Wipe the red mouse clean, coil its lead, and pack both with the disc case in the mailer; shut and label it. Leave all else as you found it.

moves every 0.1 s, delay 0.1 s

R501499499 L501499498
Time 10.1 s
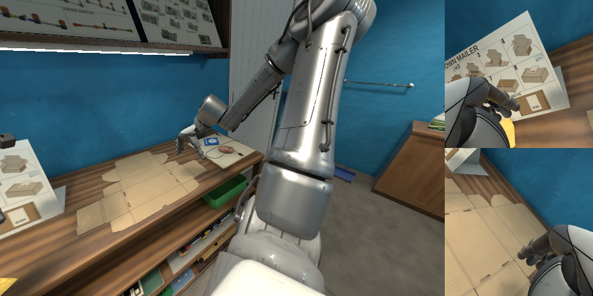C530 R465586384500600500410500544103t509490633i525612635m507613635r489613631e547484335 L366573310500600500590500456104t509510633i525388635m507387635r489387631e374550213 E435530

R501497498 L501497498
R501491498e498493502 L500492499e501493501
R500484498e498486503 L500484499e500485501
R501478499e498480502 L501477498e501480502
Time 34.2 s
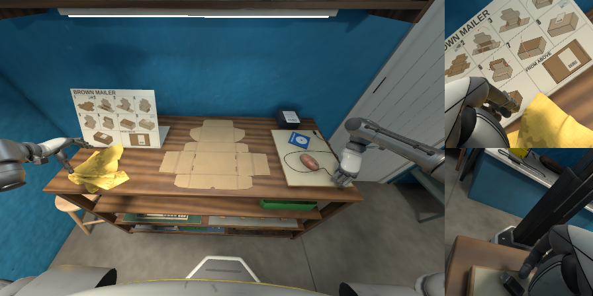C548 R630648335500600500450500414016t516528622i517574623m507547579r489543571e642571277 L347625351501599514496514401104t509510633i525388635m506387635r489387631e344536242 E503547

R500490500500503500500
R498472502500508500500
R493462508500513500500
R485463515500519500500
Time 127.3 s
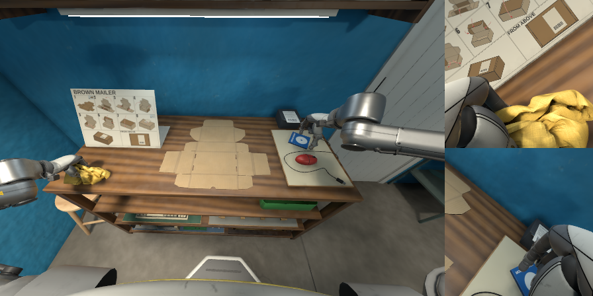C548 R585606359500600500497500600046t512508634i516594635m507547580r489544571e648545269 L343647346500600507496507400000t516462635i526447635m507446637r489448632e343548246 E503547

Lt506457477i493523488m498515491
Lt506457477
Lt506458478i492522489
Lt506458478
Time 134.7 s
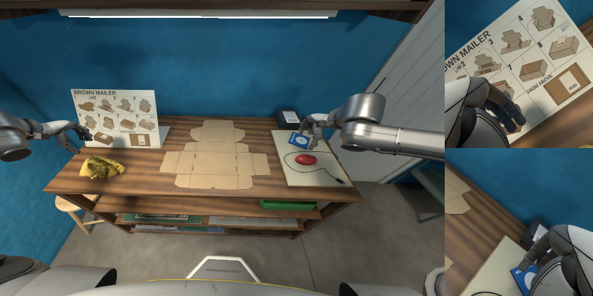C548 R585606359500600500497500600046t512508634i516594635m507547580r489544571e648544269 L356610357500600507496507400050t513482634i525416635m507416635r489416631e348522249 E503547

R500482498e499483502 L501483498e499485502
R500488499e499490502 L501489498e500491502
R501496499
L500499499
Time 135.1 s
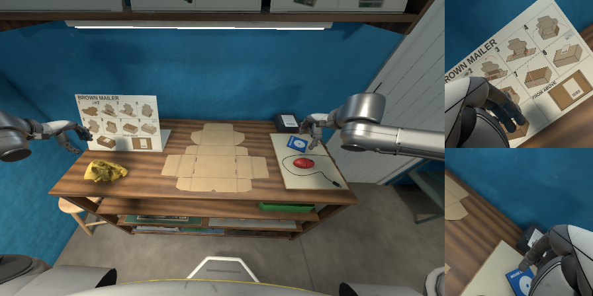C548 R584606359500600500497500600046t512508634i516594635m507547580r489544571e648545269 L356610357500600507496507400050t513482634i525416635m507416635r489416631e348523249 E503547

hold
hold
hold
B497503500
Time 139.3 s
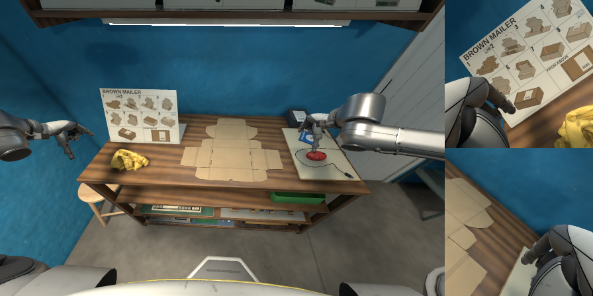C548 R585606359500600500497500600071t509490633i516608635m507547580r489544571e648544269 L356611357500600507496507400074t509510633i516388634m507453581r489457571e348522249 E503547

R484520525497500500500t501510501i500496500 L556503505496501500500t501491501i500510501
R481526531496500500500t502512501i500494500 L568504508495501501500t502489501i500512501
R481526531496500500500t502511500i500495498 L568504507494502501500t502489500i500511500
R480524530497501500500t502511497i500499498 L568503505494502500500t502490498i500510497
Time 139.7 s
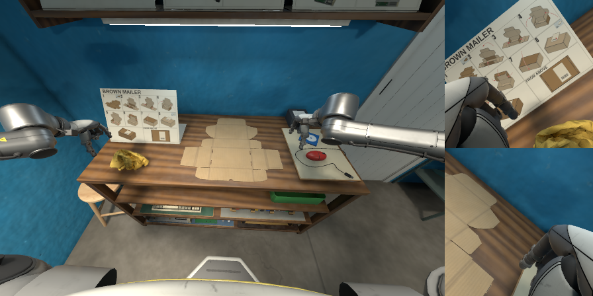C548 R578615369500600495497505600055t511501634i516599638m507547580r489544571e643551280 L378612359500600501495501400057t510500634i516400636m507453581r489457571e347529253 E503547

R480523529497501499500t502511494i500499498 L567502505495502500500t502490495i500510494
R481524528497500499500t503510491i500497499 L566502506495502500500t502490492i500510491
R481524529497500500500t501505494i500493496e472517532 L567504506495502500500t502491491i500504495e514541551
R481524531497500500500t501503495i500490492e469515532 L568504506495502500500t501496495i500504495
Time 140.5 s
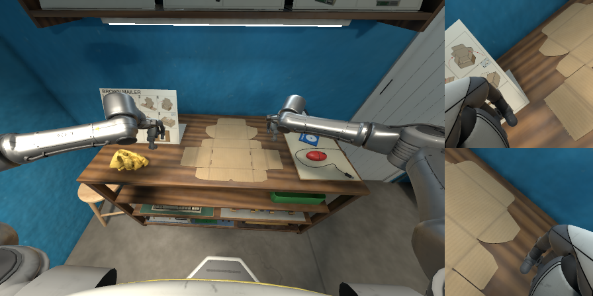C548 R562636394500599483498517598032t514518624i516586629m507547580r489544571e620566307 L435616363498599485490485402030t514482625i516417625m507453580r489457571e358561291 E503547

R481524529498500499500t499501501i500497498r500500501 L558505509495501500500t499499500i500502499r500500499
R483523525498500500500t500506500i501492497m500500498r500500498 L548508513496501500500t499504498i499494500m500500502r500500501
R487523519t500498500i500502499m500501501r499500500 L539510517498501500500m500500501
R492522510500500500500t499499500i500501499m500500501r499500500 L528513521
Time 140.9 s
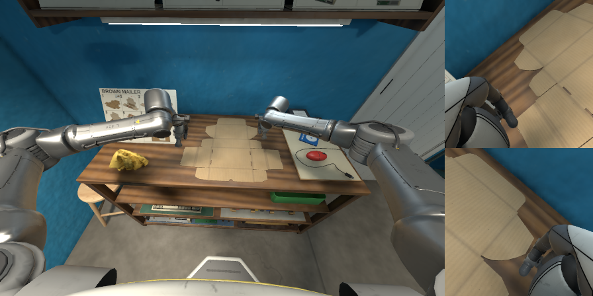C548 R554647406500597477498523597023t515523624i517578626m507547578r489544570e603572317 L458619368497597478488478403029t514480624i516419624m507453580r489457571e375571310 E503547

R497521503t500507496i501493495m500500499r500500499 L519515523
R500520499t500503499i500497499m500500499r501500500 L512517526
R500518499t500509497i501491496m500500497r501500497 L509518528
R500511499t499493500i499508500m500500502r500500502 L508518529
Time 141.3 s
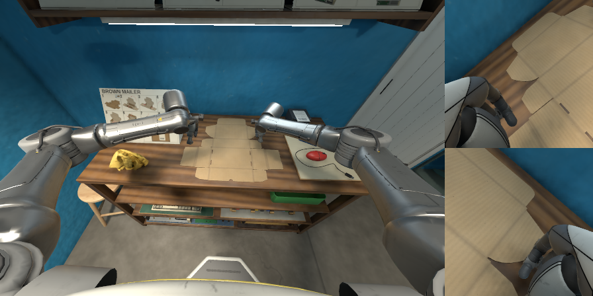C548 R553656408500597477498523597019t516526622i517576623m507547578r489543570e596578318 L466626379497597477488477403030t514481622i516417624m507453580r489457571e387576318 E503547

Ri499507500 L507518530e522506512
R500500498 L507518529
L507518529
Ri500502501 L507518529
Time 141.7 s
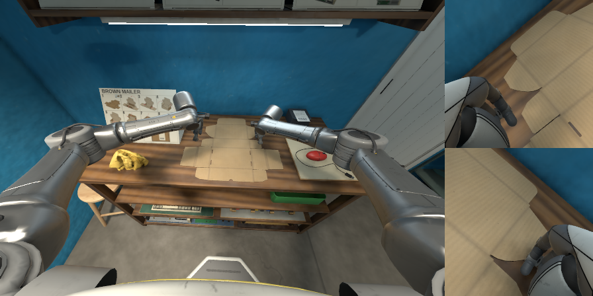C548 R553658408500597478498522597028t515520622i517581623m507547580r489544571e595580318 L470634391497597477488477404030t514481622i516417624m507453580r489457571e396578322 E503547

L507518529
L507518529
Ri499502501 L507519529
Ri499503501 L506519526
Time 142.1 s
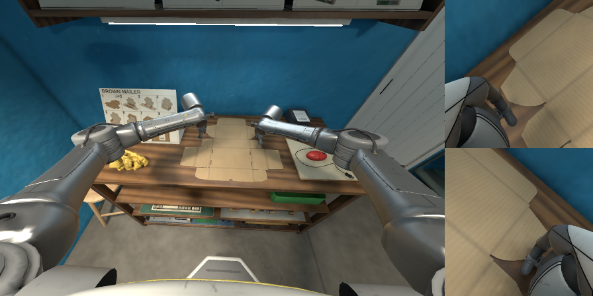C548 R553658408500598478498522598028t515519622i517581623m507547580r489544572e596580318 L474642404497597477488476404030t514481622i516417624m507453580r489457571e407581327 E503547

L505519521
L502520512
L500521505
Ri499504501 L498522500
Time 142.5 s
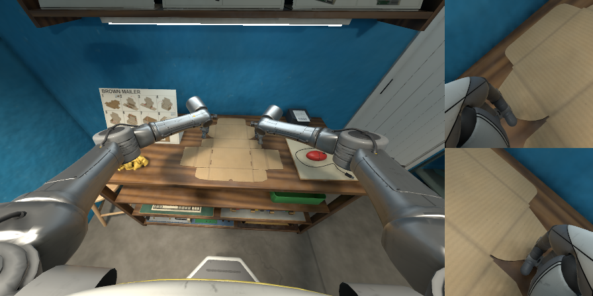C548 R552658408500598478498522598028t515519622i516581623m507547580r489544572e595580318 L476651412497597477488477403030t514481622i516417624m507453580r489457571e418584329 E503547

L498520499e509507499
L499512499e507503500
Ri499504501
L499500499
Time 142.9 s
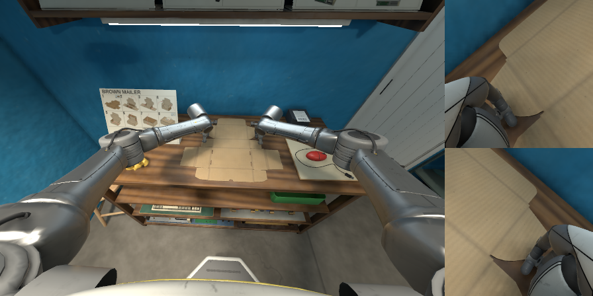C548 R553658408500598478498522598029t515519622i516582623m507547580r489544572e595580318 L476658412497597478488478403030t514481622i516417624m507453580r489457571e420587328 E503547

hold
R499500499 L500500498
R492500497 L507500495
R484500494e491500504 L515500493
R480501493 L519500492
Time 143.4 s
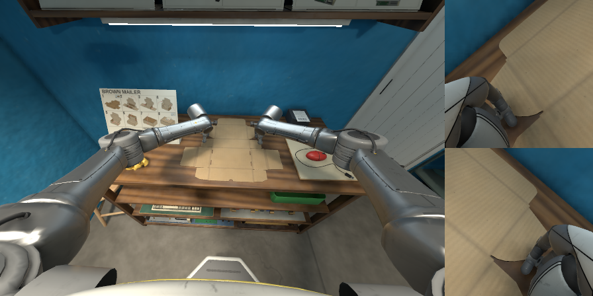C548 R551658408500598478498522598029t515519622i516583624m507547580r489544572e595580318 L477658412497598478488478403030t514481622i516417623m507453580r489457571e420588328 E503547

R480501493 L518500492
R482501487i500501500 L513500486
R486501479 L506500479
R487501472 L501500472
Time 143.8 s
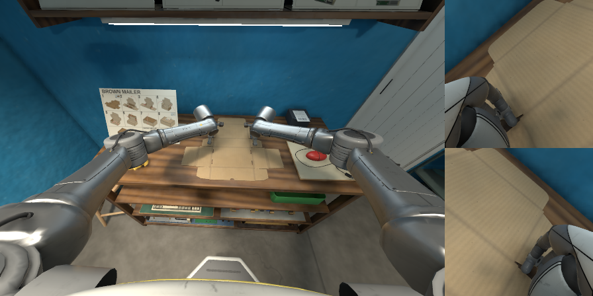C548 R544658405500598478499522598030t515519622i516585624m507547580r489544572e594580319 L483658408497598478489478403030t514481622i516417623m507453580r489457571e422589328 E503547

R487501468i500498501 L499500468
R487502467e511504493 L498501467
R488502466i500496500e511502494 L498501467i500502500
R488502466498498501500 L498501467e482503492
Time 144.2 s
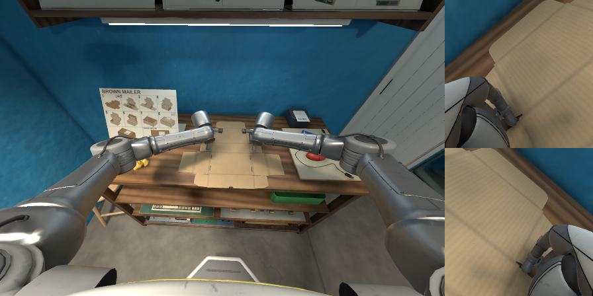C548 R541658394501598479500521598031t515519622i516586624m507547580r489544572e601582315 L481658397497598479490479403031t514481622i516416624m507453580r489457571e412592324 E503547

R488502466i501496500 L498501466
R488502466 L498501466i501502500
R488502466 L498501466
R488502466i501497500 L498501467
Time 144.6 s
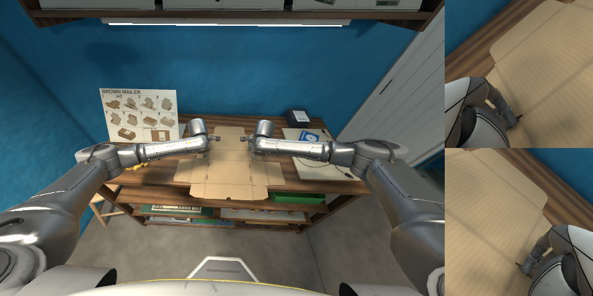C548 R539658381501598479501521598030t515519622i516584624m507547580r489544572e607583311 L479658384497598480490479403030t514481622i516417624m507453580r489457571e403594319 E503547

R488502468 L499501469
R490501479 L501501480i501502500
L503501491
R494501497
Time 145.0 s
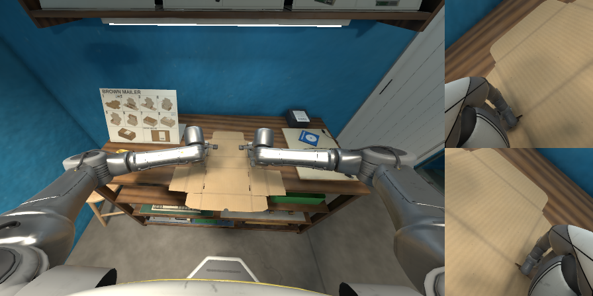C548 R536658370501598479501521598029t514519622i516583624m507547580r489544572e610585308 L476658373497598479490479403030t514481622i516417624m507453580r489457571e397597315 E503547

hold
Li501502500
hold
Ri501498499
Re496508499
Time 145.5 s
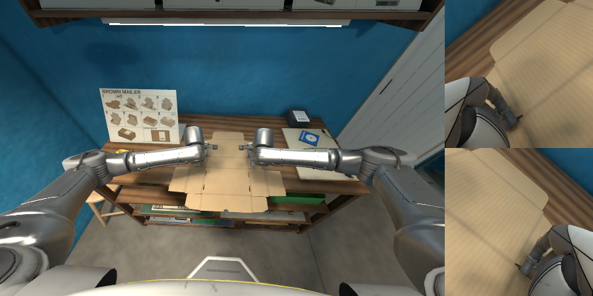C548 R536658369501598478501522598029t514519622i516582624m507547580r489544572e610585308 L476658373497598479490479403030t514482622i516417623m507453580r489457571e397597315 E503547

hold
hold
hold
R504500501 L498497501
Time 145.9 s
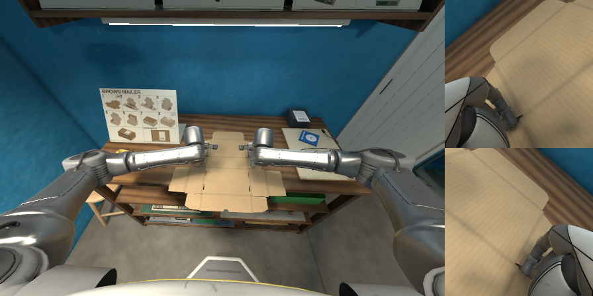C548 R536658369501598478501522598029t514519622i516583623m507547580r489544572e610587307 L476658373497598479490479403030t514482622i516417623m507453580r489457571e396597315 E503547

R514497503i501498500 L492492504t500502502i501500502
R520487503500498500500 L492482503t499505505i501495506e494486505
R520477502501496501500 L500474496t498509508i499490509e497484507
R526476500505488503500i499500500 L510472486t497510509i499489509
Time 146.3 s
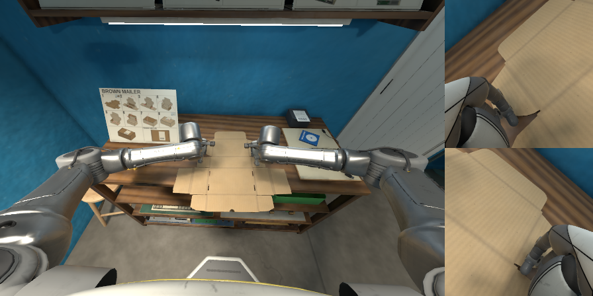C548 R542654370500598478498522598029t515519622i517581623m507547580r489544572e614585305 L474653373498598478488478403035t513485626i517415628m507453580r489457571e394594315 E503547

R533483498509480505500 L517476479500502500500t497511506i499489506
R539488496511475507500 L519486476503512497500t498508503i500490503
R541488497512474508500 L517497476507522493500t498509501i500490501
R540488497512474507500i500501500 L513504475508527491500t498509500i500490500
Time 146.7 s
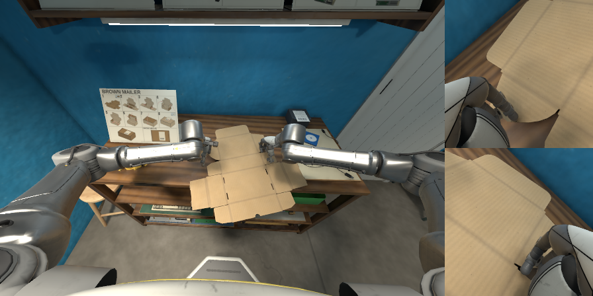C548 R556648370498600491468508594029t514519622i516582624m507547580r489544572e627577295 L481645365498598482477482404055t511497634i516399636m507453580r489457571e393591316 E503547

R538489497511475507500i500501500 L511505475508528491500t498511499i500490498
R532491498509480506500 L510504480507523492500t499508499
R525493499507484505500 L508503485506518493500
R522495499506486504500e502463504 L507503486505516494500i500499500
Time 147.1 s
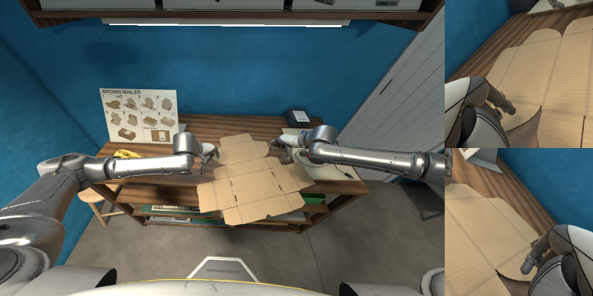C548 R570644370490599504439491579029t514519622i516583624m507547580r489544572e639565283 L486647357505600493443497418073t509510633i516388634m507453580r489457571e386594309 E503547

R522495500506488504500e499463507 L505503487505514495500
R520494500506489503500e499478504 L505503487505512498500
R516494498505489502500e504504493 L506502488507510500500
R515494497504489502500e506522487 L507501489508509501500
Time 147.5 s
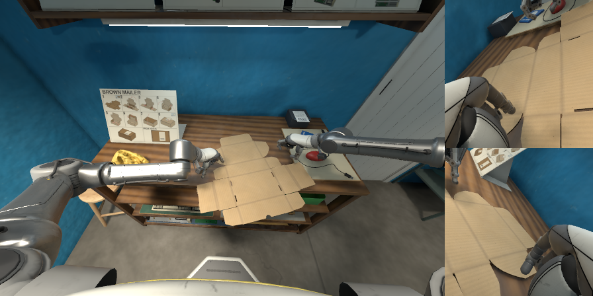C548 R579642371484598512427480565029t515519622i516583624m507547580r489544572e641553283 L489649352508600499428506431074t509510633i516388634m507453580r489457571e383595306 E503547

R516495497504489503500e505526487 L506502488507508501500
R512494498503491503500 L508501485510510503500
R505497498501495502500 L511504479516514506500
L514505475521517508500e509514498
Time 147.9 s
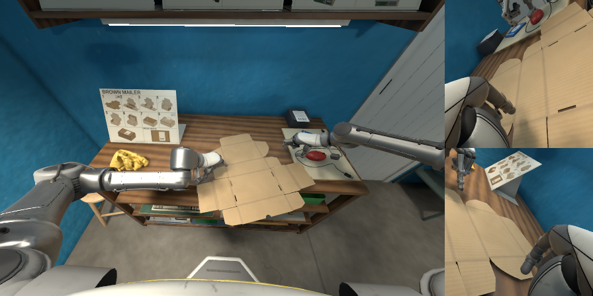C548 R584640370478597515419474553029t514519622i516583624m507547580r489544572e643560277 L492649347505599513418512444074t509510633i516388634m507453580r489457571e383597304 E503547

L515505473523518509500
L515505472523519510500
L514506472523519510500
L514507473523518509500
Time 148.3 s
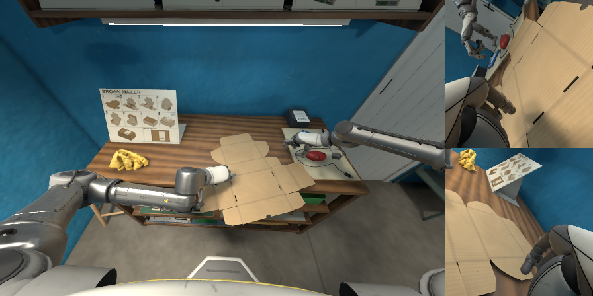C548 R585640370478596514419474553029t514519622i516583624m507547580r489544572e643561277 L499651337500589545405514473074t509510633i516388634m507453580r489457571e387604303 E503547

L513508474523518509500
L511509476519515507500
L506512481511509504500
L502515486504504502500
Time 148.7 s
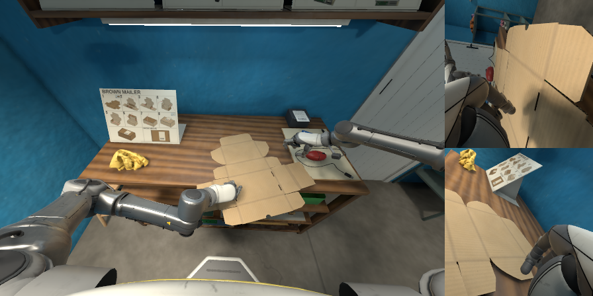C548 R585640370478597514419474553029t514519622i516583624m507547580r489544572e643561277 L504654327504572569400507499074t509510633i516388634m507453580r489457571e391611299 E503547

L500514491e501505495
L499511495
L499510497
L499508498
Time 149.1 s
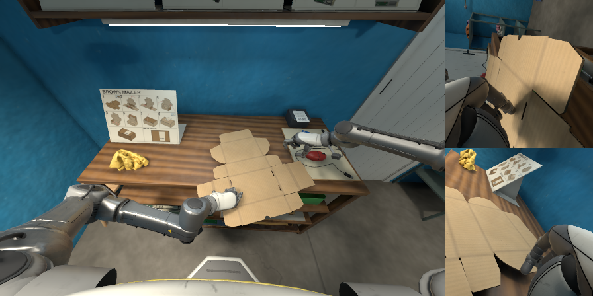C548 R585640370478597514419474553029t514519622i516583624m507547580r489544572e643561277 L505660324505571571400505502074t509510633i516388634m507453580r489457571e391615296 E503547

R499499499
hold
hold
hold
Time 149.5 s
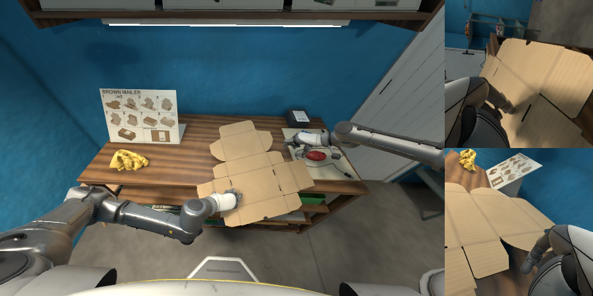C548 R585640370478597514419474553029t514519622i516583624m507547580r489544572e643561277 L505661324505571571400505502074t509510633i516388634m507453580r489457571e391616295 E503547

hold
hold
R497499500
hold
R497499499
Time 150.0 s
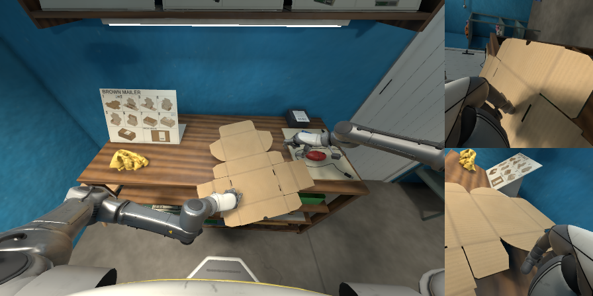C548 R584640370478597514419474553029t515519622i516583624m507547580r489544572e643561278 L505661324505571570400505501074t509510633i516388634m507453580r489457571e391615295 E503547

hold
R499498499
hold
Rt500504501i500505501m500500502
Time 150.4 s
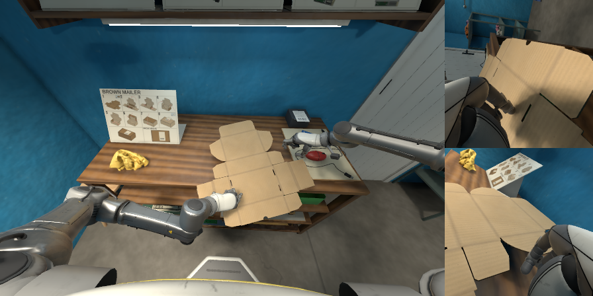C548 R584640370478597514419474553029t514519622i516583624m507547580r489544572e643561278 L505661324505571570400505501074t509510633i516388634m507453580r489457571e391615295 E503547

Rt504525505i500523504m499501519r500499509
Rt509554500i505550497m497536551r498510537 Lt500499500
Rt514573483i506560483m497594544r494556557
Rt513562474i509547477m499613508r492601532
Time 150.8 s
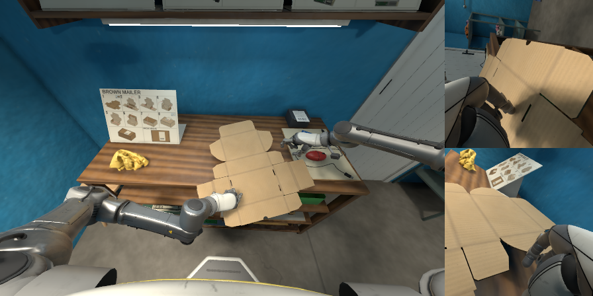C548 R584640371478597514419474553020t518542628i517608628m506550605r489542585e643561278 L505661324505571570400505501074t509510633i516388634m507453580r489457571e391615295 E503547

Rt508536478i509518488m501582478r494600496
Rt504514488i507507493
Rt501505495i504503497m500509491
Ri501504496m500503497r500506494
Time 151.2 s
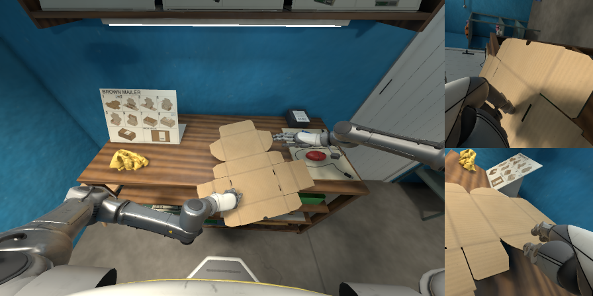C548 R584640371478597514419474553038t530602604i528651608m505663613r481651611e643561278 L505661324505571570400505501074t509510633i516388634m507453580r489457571e391616295 E503547

R502496499 L499497500
R507491499 L499494500
R510488498 L500489501t500498500
R511487498 L500486504
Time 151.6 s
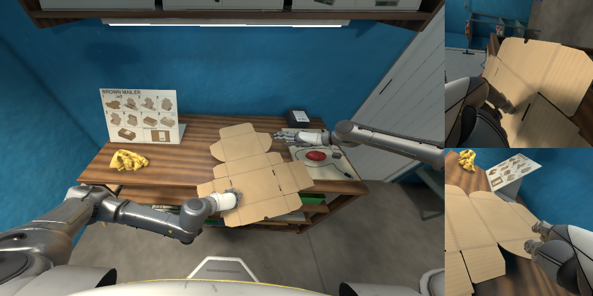C548 R586639370478597514419474553039t530604601i529655604m505666610r481657605e643561277 L505660324505571570400505501074t509510633i516388634m507453580r489457571e391615296 E503547

R508491499 L498479509499500500500t500498500
L495472515496500500500t500500501
L491465522491500500500t500501500e491458531
R498498499 L487462526487500500500t500502500e487443535
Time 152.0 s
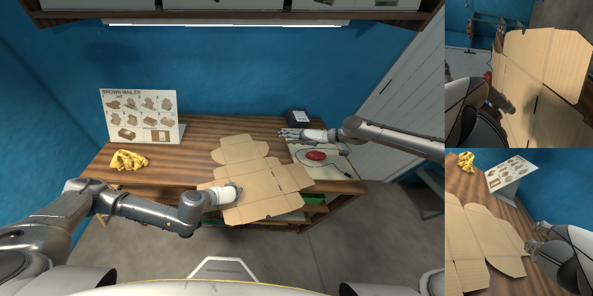C548 R589636370478596514419474553039t530605601i529655604m505666610r481657605e644559275 L504652328505573569400505501072t509508633i516388634m507453580r489457571e390609301 E503547

L489470520489500500500e489451526
L494484509494500500500e495475512
hold
hold
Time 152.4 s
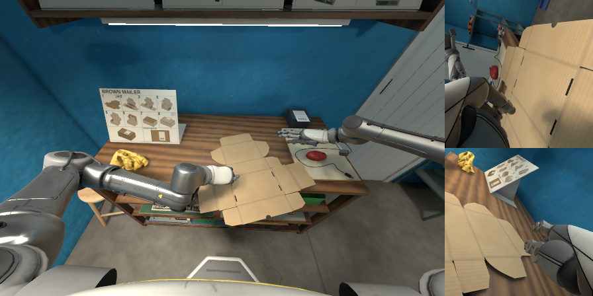C548 R589635370478597514419474553039t530605601i529655604m505666610r481657605e644559275 L500640336505582558400505501074t509511633i516388634m507453580r489457571e386591311 E503547

hold
hold
hold
L497500499
hold
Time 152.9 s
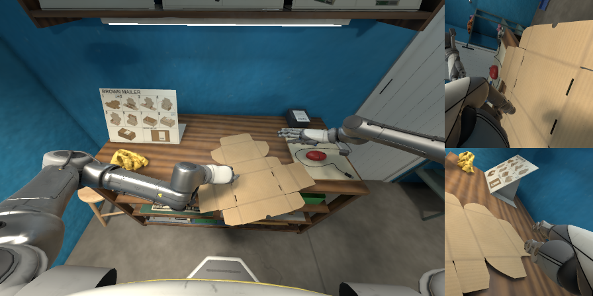C548 R589635370478597514419474553039t530605601i529655604m505666610r481657605e644559275 L500640336504582557400505501074t509510633i516388634m507453580r489457571e386591311 E503547

L498500499
hold
hold
L517505504500496500500
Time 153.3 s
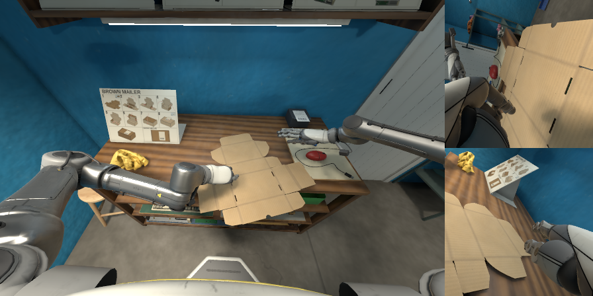C548 R589635370478597514419474553039t530605601i529655604m505666610r481657605e644559275 L500640336504582557400505501074t509510633i516388634m507453580r489457571e386591311 E503547

L535511508500492500500
L543513510500491500500
L544512511501490500500
L543512511501490500500e554522508
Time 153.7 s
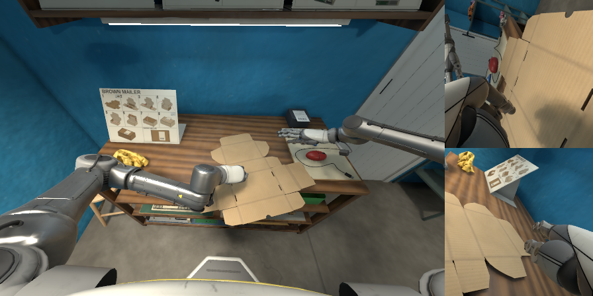C548 R589635370478597514419474553039t530605601i529655604m505666610r481657605e644559275 L513645340498582557401505490074t509510633i516388634m507453580r489457571e400600315 E503547

L542512509501491500500e553518506
L540512509501491499500e550517502
R499499499 L535512508500492499500
L521512505500495499500
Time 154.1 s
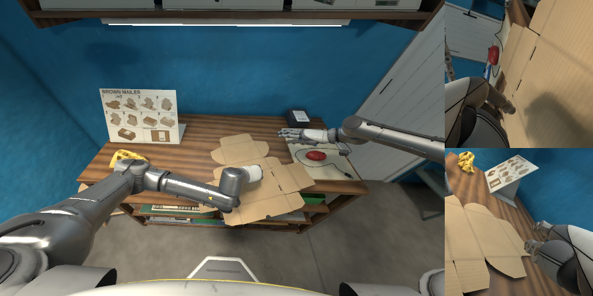C548 R589635370478597514419474553039t530605601i529655604m505666610r481657605e644559275 L531651344490582557403505476074t509510633i516388634m507453580r489457571e422608317 E503547

L508513501
L501513499
L499512499501500500500
L499508500
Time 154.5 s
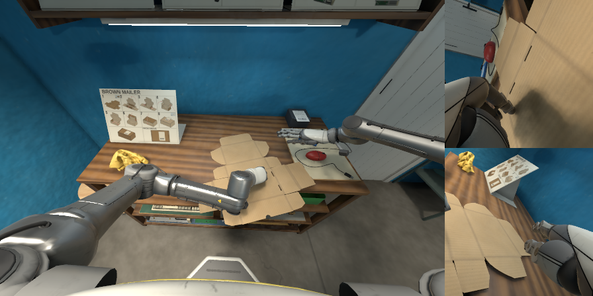C548 R589635370478597514419474553039t530605601i529655604m505666610r481657605e644559275 L535657345489582556404505473074t509510633i516388634m507453580r489457571e429613315 E503547

L498504500500501500500
L489503501500503499500
L479502503500505499500t500498501i501500500
L473503505500506499500e469490502
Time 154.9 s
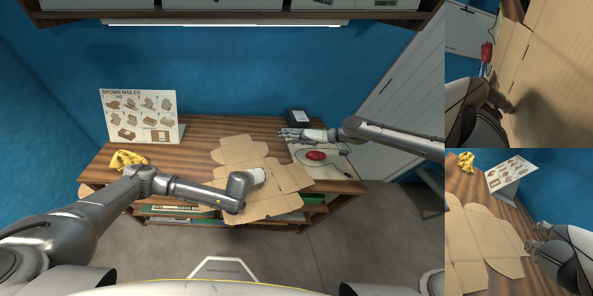C548 R589635370478596514419474553039t530605601i529655604m505666610r481657605e643559275 L532658346489581557403504476075t509511633i516387634m507453580r489457571e427613315 E503547

L473503505500506499500e469489501
L473502505499506499500e469489499
L474502505499506499500e470489498
L474502505500506499500e471488498
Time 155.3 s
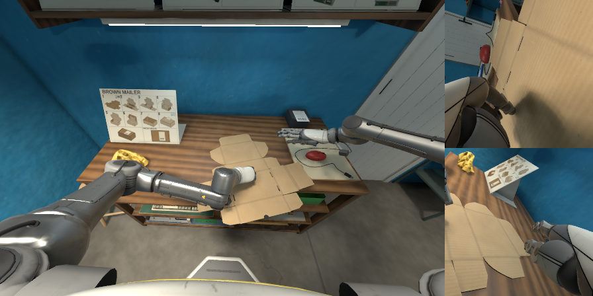C548 R589635370478597514419474553039t530605601i529655604m505666610r481657605e644559275 L523658348495582557401504485073t509510633i516389635m507453580r489457571e415608316 E503547

L474502504500506499500
L474502504499506499500i501498500
L474503504499506499500
L473503505500507499500
